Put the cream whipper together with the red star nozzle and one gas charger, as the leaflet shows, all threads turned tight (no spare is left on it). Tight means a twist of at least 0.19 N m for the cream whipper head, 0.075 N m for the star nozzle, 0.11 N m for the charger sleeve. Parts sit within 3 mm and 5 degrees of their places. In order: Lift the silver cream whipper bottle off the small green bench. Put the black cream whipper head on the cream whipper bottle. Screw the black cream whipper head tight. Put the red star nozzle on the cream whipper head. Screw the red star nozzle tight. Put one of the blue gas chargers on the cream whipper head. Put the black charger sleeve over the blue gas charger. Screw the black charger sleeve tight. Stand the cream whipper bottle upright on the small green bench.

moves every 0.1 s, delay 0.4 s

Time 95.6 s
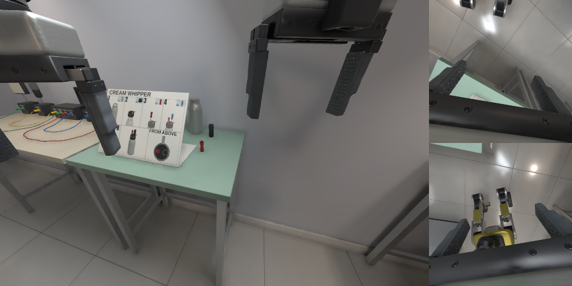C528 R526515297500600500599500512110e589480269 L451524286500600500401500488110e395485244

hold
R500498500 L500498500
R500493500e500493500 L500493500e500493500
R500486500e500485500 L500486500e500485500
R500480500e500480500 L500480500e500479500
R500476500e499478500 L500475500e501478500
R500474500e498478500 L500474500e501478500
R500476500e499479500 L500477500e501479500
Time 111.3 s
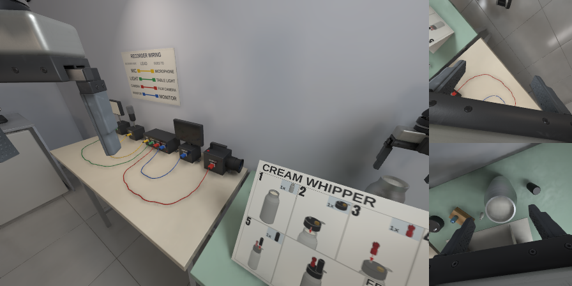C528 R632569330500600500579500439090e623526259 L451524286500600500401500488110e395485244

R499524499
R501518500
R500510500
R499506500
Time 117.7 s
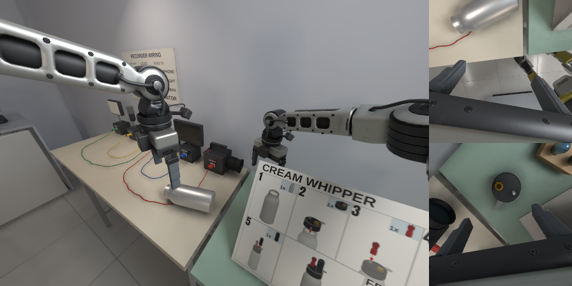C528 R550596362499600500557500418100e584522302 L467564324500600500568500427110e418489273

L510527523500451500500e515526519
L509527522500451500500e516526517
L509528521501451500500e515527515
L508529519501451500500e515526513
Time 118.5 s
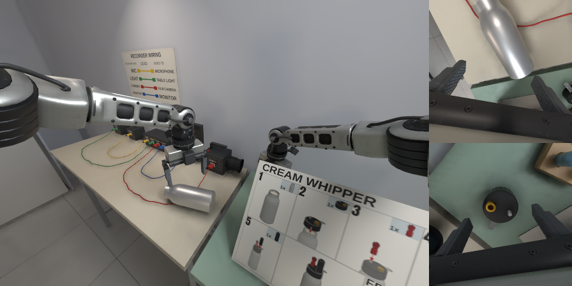C528 R556608362500600500553500415100e587529302 L476587344500600500581500559110e432509290

L501512501500486500500e500510502
hold
hold
hold
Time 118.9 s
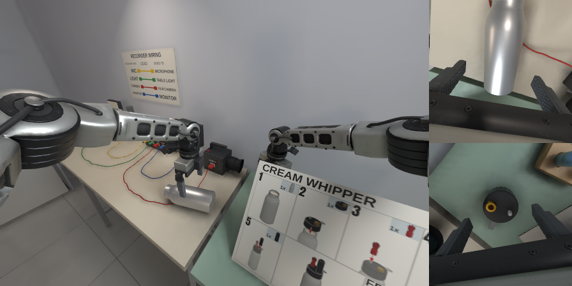C528 R556608362500600500553500415100e587529302 L478598349500600500535500594110e437519294

L500513501
L500526502
L500531501500500500500
L500528500e500521503
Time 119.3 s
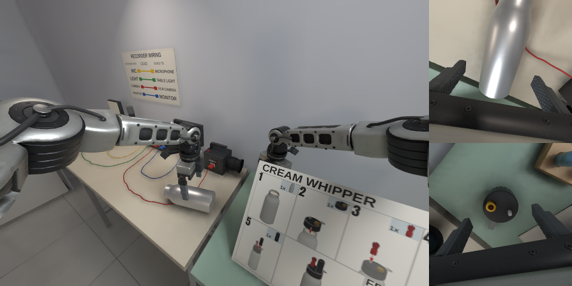C528 R556608362500600500553500415100e587529302 L478600349500600500528500596110e437522294

L500526500e500521502
L500525500e501519501
L500522500
L500518500
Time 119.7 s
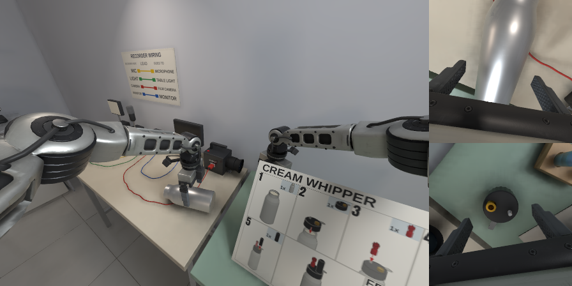C528 R556608362500600500553500415100e587529302 L478610349500600500528500596110e438527295

L500511500
L500505500500500500460
L500502500500500500460
L500501500500500500460
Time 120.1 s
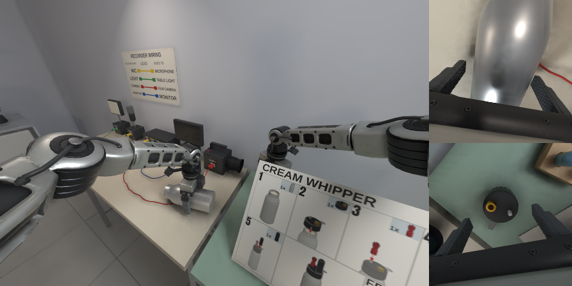C528 R555608362500600500553500415100e587529302 L478620349500600500528500596110e439535296

L500500500500500500490
L500499500500500500490
L500489500500502500490
L500477500501508500500
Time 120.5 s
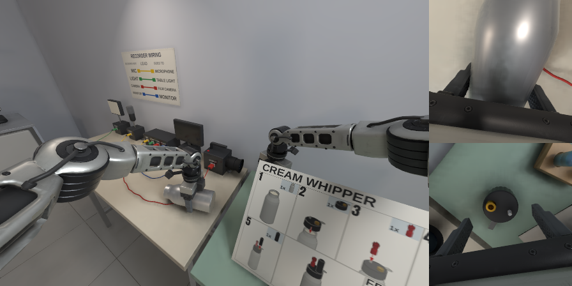C528 R556608362500600500553500415100e587529302 L478622349500600500528500596078e440537296

L500466502501524500500
L500461501501540502500
L500464501503548503500
L500468500505550504500
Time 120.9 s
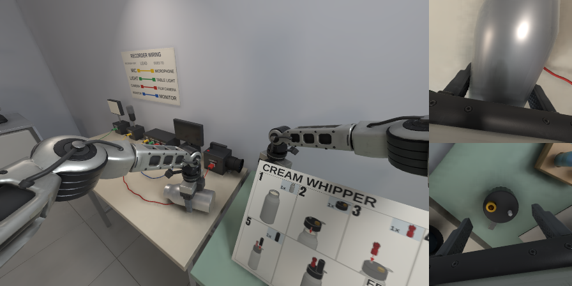C528 R556608362500600500553500415100e587529301 L478620349500600499530501595078e439536296

L500472499506549504500
L501474498509548503500
L503476496512547502500
R500500499 L505478494514546500500e474480490
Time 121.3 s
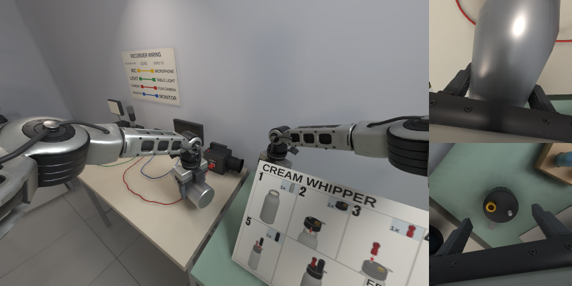C528 R555608362500600500553500415100e587529301 L478606349498600503578500562078e436528295

L507480491515544498500e469485488
L509483488516543495500e464492486
L512485484516542491500e460499484
L514486480516540487500
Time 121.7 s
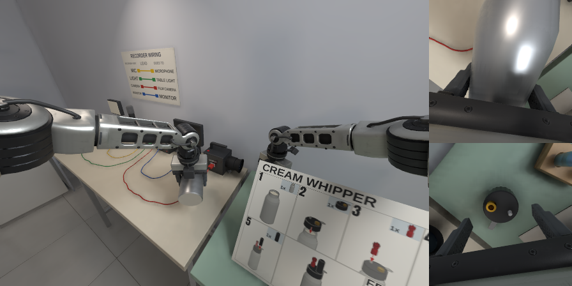C528 R556608362500600500553500415100e587529301 L479596348501598519600500495078e428520293

L517488474516538483500
L518491470514536480500
L519494466512533478500
L519496464509530476500
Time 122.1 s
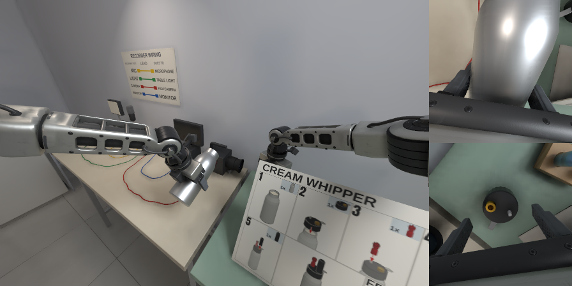C528 R556608361500600500553500415100e587529301 L483590343528590533577500436078e414517287

L519499462507525475500
L519502462505521474500
L519507460503517474500
L518510460502514474500
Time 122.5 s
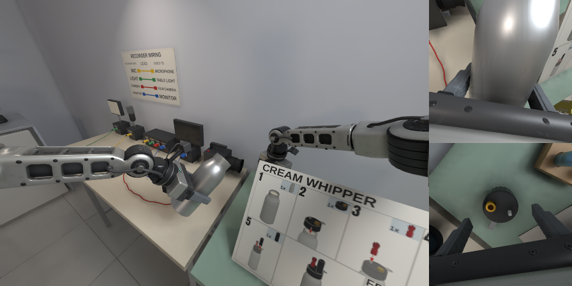C528 R556608361500600500553500415100e587529301 L491587329567569525535500406078e396529279

L516515462501510474500
L515518466500506475500
L511519474500503479500
L507516484500502484500
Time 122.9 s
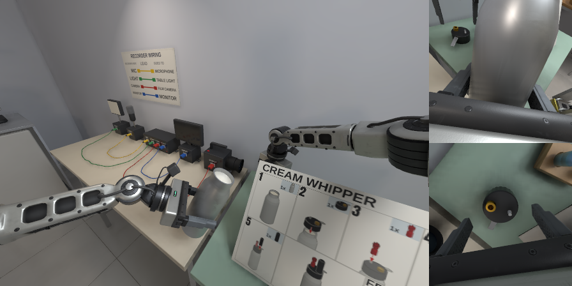C528 R556608361500600500553500415100e587529301 L499589313592538506506500400078e390556270

L503510493500501491500
hold
L501498499
hold
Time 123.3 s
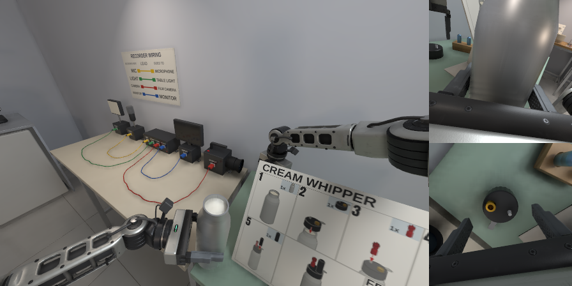C528 R556608361500600500553500415100e587529301 L504597301600505498498500400078e395582256

hold
hold
L500503500
L500508500
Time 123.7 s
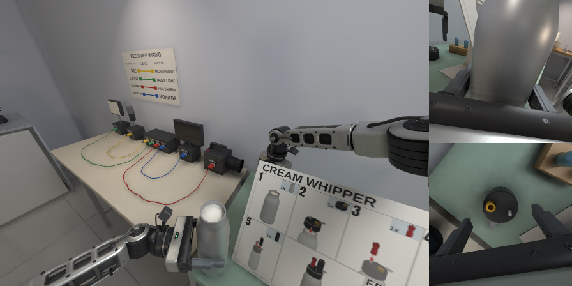C528 R556608361500600500553500415100e587529301 L505599300600500497497500400078e397587253

L500511499500500499500
L500510499
L500509500
L501508500
hold
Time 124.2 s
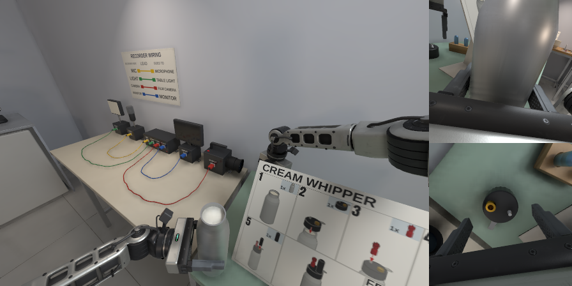C528 R556608361500600500553500415100e587529301 L505602300600500497497500400078e398587252

hold
hold
R500515500 L500502500
R500529500 L500501500
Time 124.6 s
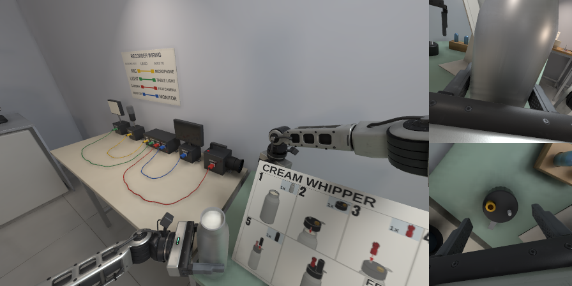C528 R556608362500600500553500415100e587529302 L505605300600499497497501400078e400590252

R500532500 L500500500
R500524500
R500514500
R500507500501500500460
R500502500500500500460
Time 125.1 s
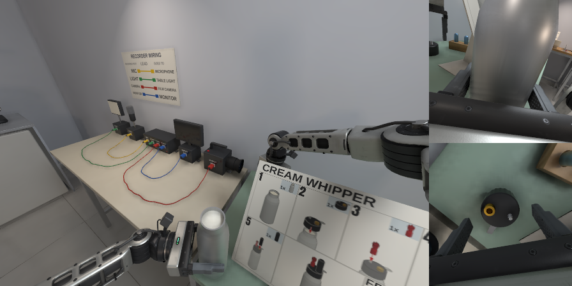C528 R556614361500600500553500415100e586532302 L505604300600499497497501400078e400590252

R501500500500500500460
R500500500500500500460
R500497500500499500490
R499482501500495500490
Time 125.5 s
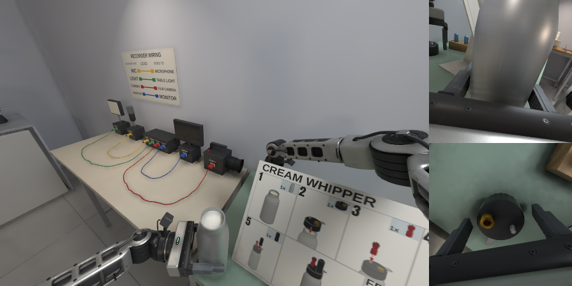C528 R555621362500600500553500415098e585536303 L505604300600499497497501400078e400590251

R496463502500488500490
R487449503500480500500e499474498
R478444503500473500500e493473500
R470444501500470500500e488473501
